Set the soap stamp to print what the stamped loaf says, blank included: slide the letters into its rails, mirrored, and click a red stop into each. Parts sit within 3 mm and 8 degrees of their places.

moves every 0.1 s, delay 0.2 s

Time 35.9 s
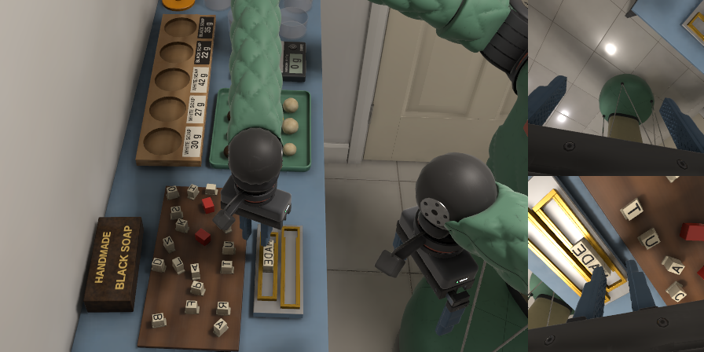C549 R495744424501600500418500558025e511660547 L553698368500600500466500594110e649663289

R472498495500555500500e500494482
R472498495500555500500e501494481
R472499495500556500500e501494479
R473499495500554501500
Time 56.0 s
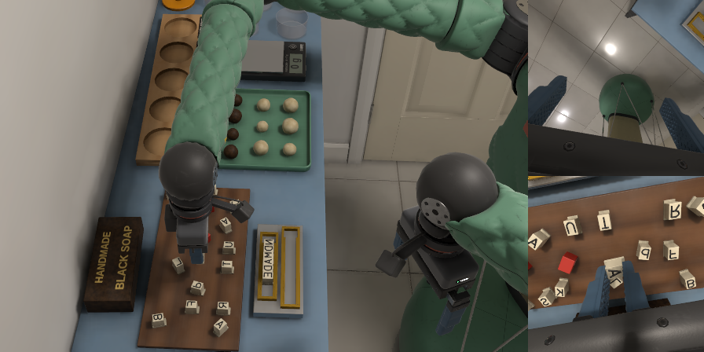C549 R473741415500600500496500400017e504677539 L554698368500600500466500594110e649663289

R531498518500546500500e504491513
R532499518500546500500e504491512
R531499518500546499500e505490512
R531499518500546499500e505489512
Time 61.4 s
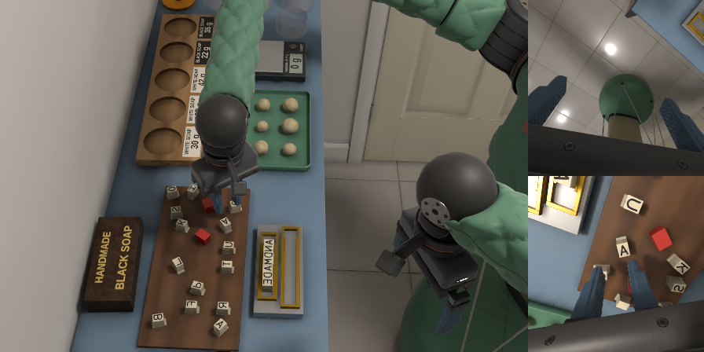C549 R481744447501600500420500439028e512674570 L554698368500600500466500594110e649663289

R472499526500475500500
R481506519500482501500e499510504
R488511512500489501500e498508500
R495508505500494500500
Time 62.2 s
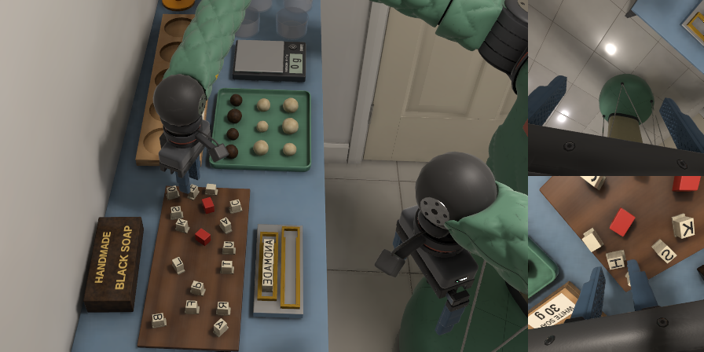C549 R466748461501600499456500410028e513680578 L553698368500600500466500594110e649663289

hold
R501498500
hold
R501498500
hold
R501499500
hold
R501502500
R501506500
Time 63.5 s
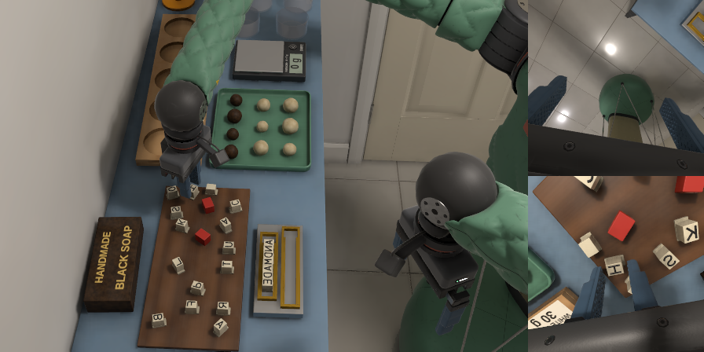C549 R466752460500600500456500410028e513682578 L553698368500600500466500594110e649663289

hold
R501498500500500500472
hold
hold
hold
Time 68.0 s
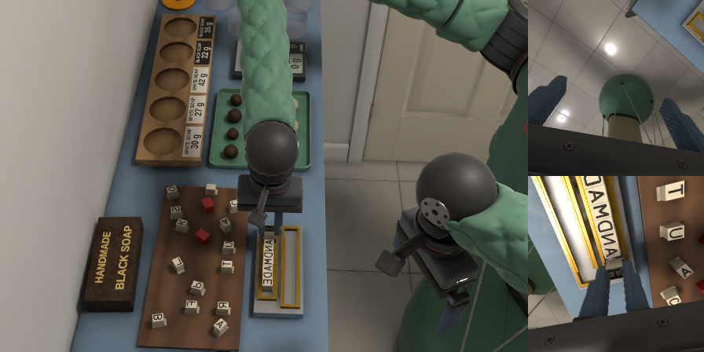C549 R504747431500600500400500505017e510666555 L554698368500600500466500594110e649663289

R501505501
R500505501
R500503501
R501501500
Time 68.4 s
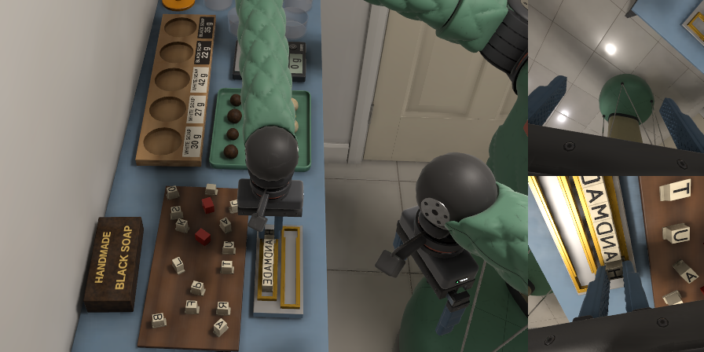C549 R504750431500600500400500505017e509667554 L554698368500600500466500594110e649663289

R501499498
R501499496
R500499495
R500499495
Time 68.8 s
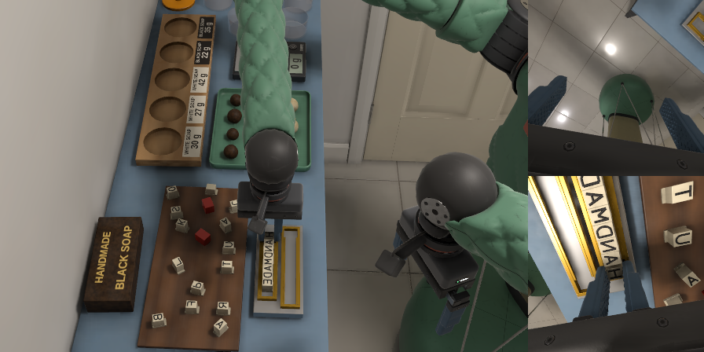C549 R504751430500600500400500505017e509667553 L554698368500600500466500594110e649663289

R500499495e498501491
R500499495e498501491
R501499496e498502492
R501499498
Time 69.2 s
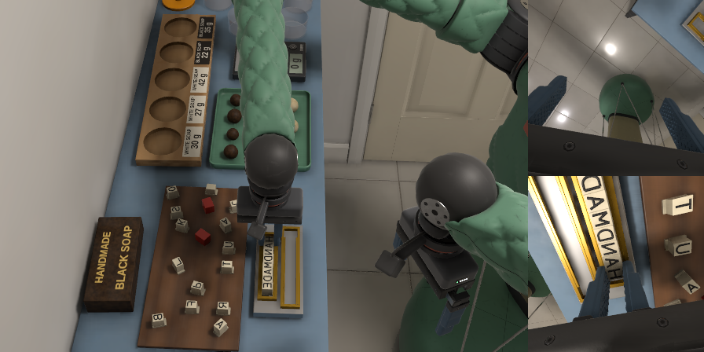C549 R504751428500600500400500505017e509667551 L554698368500600500466500594110e649663289

R501499500499500500511
hold
hold
hold
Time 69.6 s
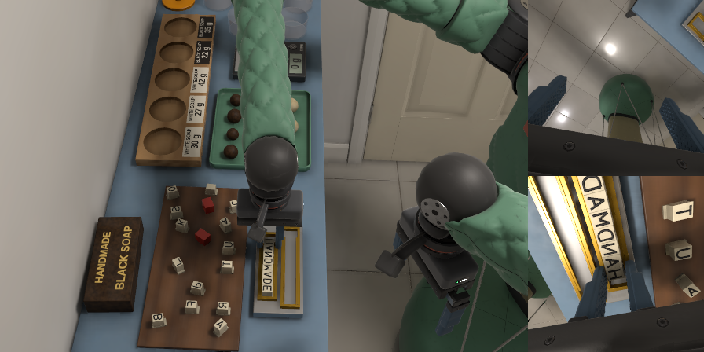C549 R504751427500600499400500505028e509667550 L553698368500600500466500594110e649663289

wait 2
R500488501
R499480502500500500506
R495482503500503500500
R489490504500507500500
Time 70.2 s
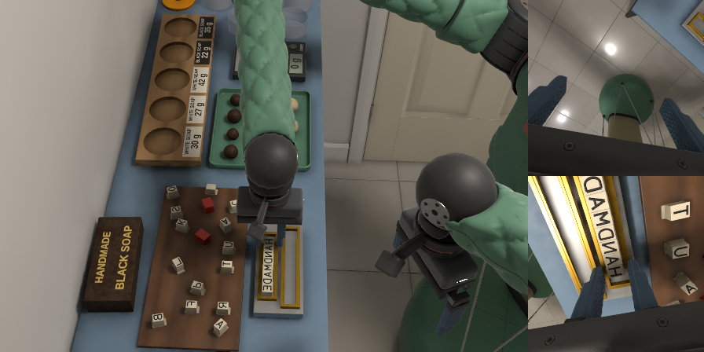C549 R503747427500600499400500505028e509665551 L553698368500600500466500594110e649663289

R478495505500513500500
R468498507500519500500
R461499508500524500500e499502498
R457499509500526500500e499501496
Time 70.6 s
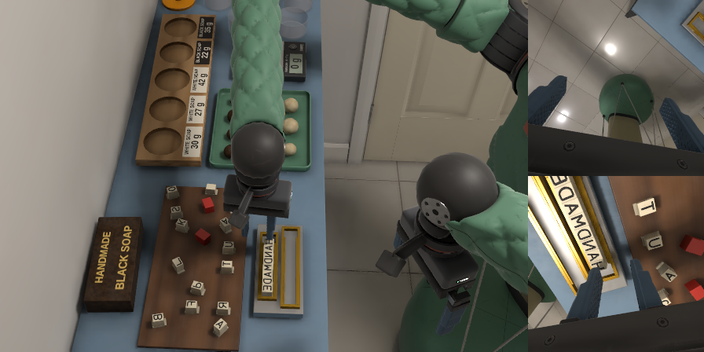C549 R495744428500600500403500523034e510665552 L554698368500600500466500594110e649663289

R459498508500525500500
R464499508500522500500
R475505506500515501500
R483510504500510501500
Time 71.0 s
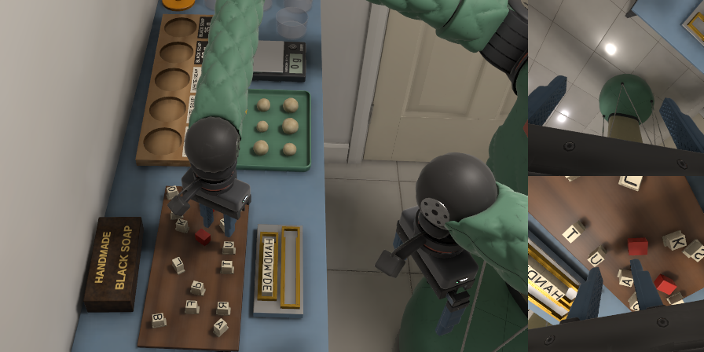C549 R478744432501600500417501555034e510665552 L554698368500600500466500594110e649663289

R492508502500505501500
R498503502
hold
hold
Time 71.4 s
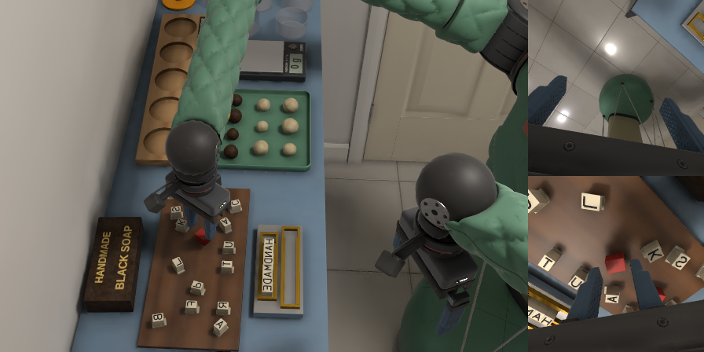C549 R473748433500600500423500563034e509666552 L553698368500600500466500594110e649663289

R501499501
hold
hold
hold
R501504501
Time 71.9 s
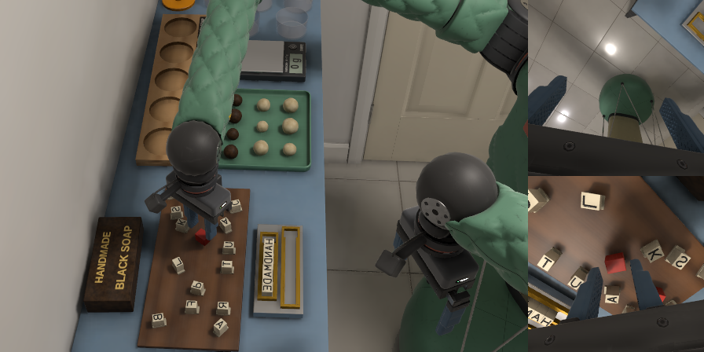C549 R473748433500600500422500563034e509667552 L553698368500600500466500594110e649663289

R501509501
R500511501500501500500
R500508500
R501504500
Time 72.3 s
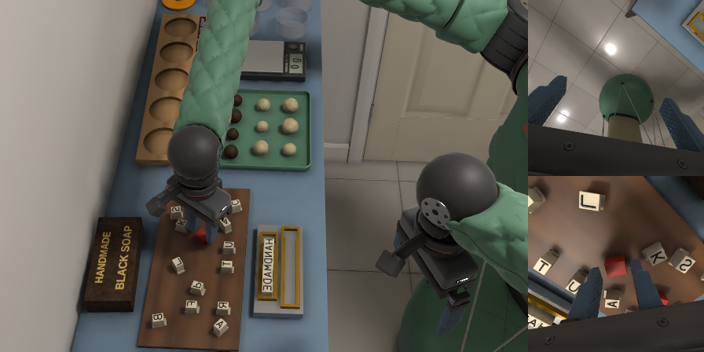C549 R473752433500600500423500564034e509668552 L554698368500600500466500594110e649663289

R501501501
hold
R501498502500500500466
hold
hold
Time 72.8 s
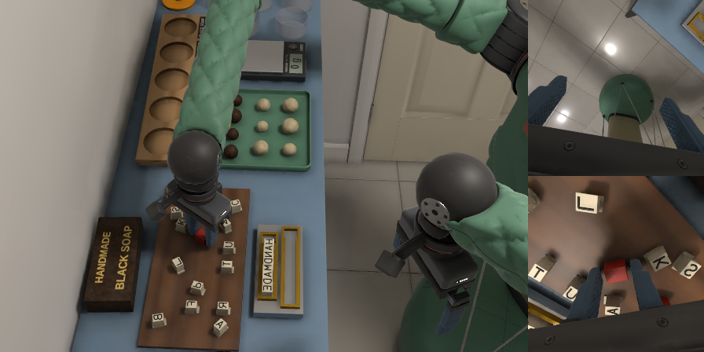C549 R473753433500600500423500564034e508669551 L554698368500600500466500594110e649663289

R500499501
hold
hold
R501486501
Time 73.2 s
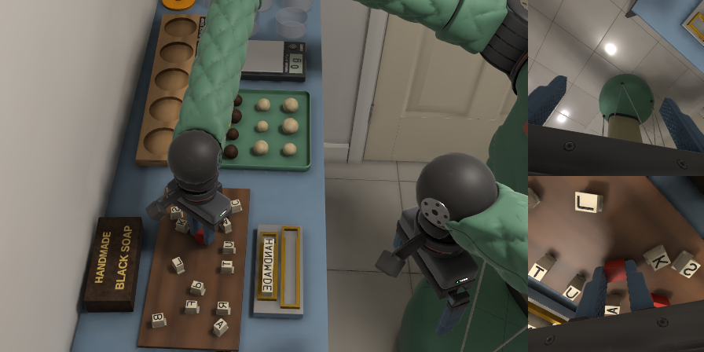C549 R473753433500600500423500564023e508669551 L554698368500600500466500594110e649663289

R502474501499499500500e502492497
R506469501499496500500
R513475501500493500500
R523484500500487500500
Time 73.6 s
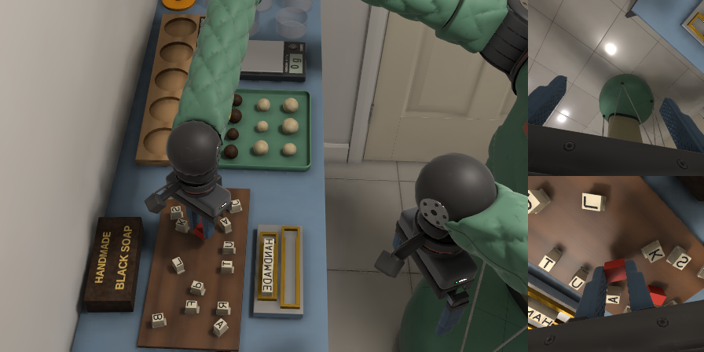C549 R473746433500600499422500563023e509666552 L553698368500600500466500594110e649663289

R532490499500481500500
R539495499500477500500
R544498499500474499500e499501498
R543499499500475499500
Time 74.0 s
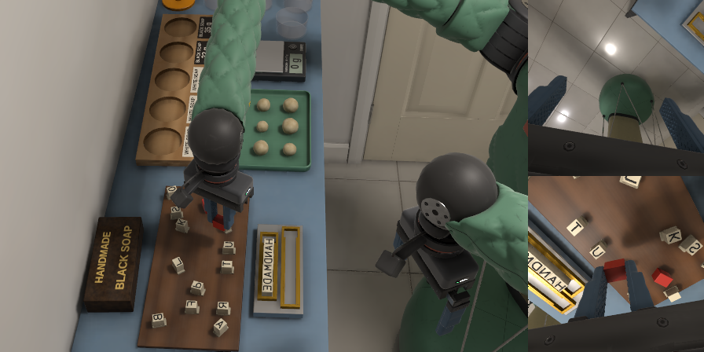C549 R486740431499600499408500540023e511663555 L553698368500600500466500594110e649663289

R537499499500479500500
R528502500500484500500
R518504501500489499500
R509506501
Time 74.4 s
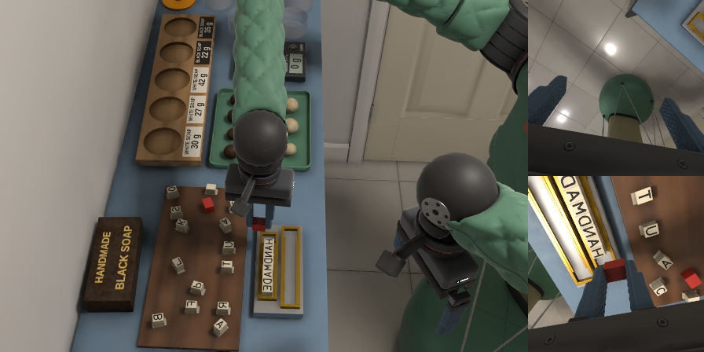C549 R502741430499600500400499509023e511663555 L554698368500600500466500594110e649663289

R503507501
R501505501
R500502501
hold
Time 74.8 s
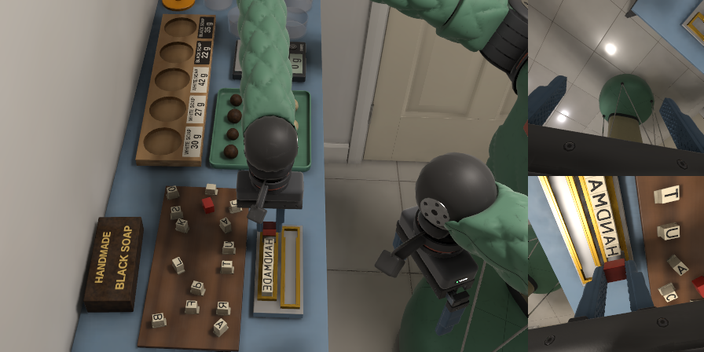C549 R504744430501600500400501505023e510664555 L553698368500600500466500594110e649663289

hold
R501498501
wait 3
R501500501
R501502501
R501504502
